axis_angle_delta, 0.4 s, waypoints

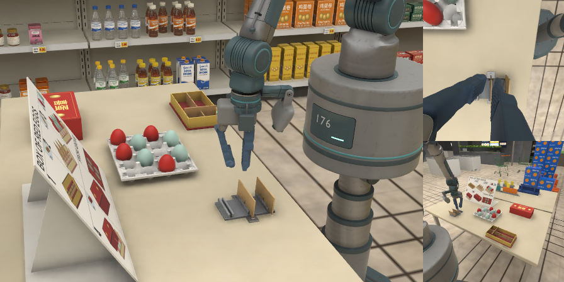R 544 46 88, 0 -1 -100, -78 63 0, 16. Base. Camera 1330 829 673, -60 -67 -43, -76 65 2

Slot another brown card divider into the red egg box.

position: 3.1 6.7 -1.3; rotation: -0.01 0.00 1.00 14.0
